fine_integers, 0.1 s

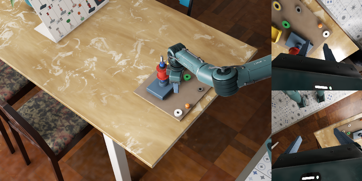R 286 40 365, 0 0 -100, 0 100 0, 110. L 446 493 145, 0 1 -100, -61 79 1, 46. Camera -449 1240 1573, 54 -32 -78, -60 -79 -9
28556,3976,36480,-10,-31415,4,11000,44553,49277,14457,-10112,29716,136,4640

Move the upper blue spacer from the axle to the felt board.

28566,3959,36417,-11,-31415,-1,11000,48008,47390,17501,-10123,29767,122,4640
